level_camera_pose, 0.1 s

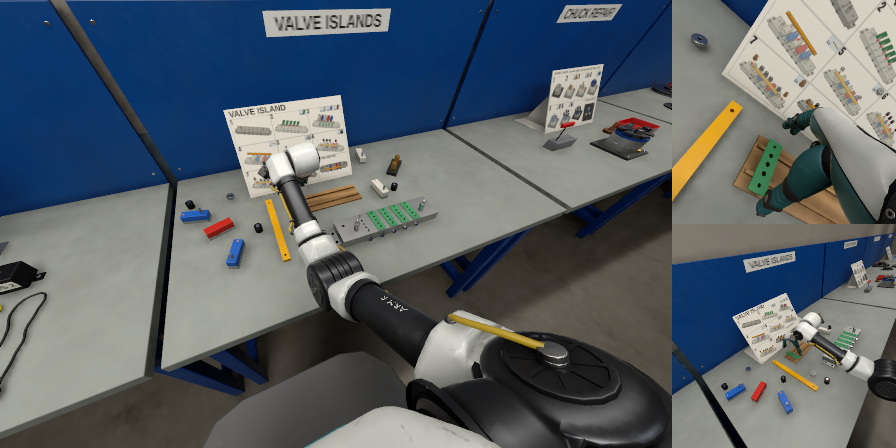R -129 508 591, 0 100 0, -39 0 92, 96, tips 15 -10 124, 24 103 125, 6 103 126, -10 40 66, -21 39 60. Base. Head -23 46. Camera 571, 1 74 67, 100 -2 0
R468627398500600500461500592096t500500500i500500500m500500500r500500500l500500500 B500500500 E500500

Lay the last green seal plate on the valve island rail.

R468629398500600501462499592096t500501501i500501500m500501500
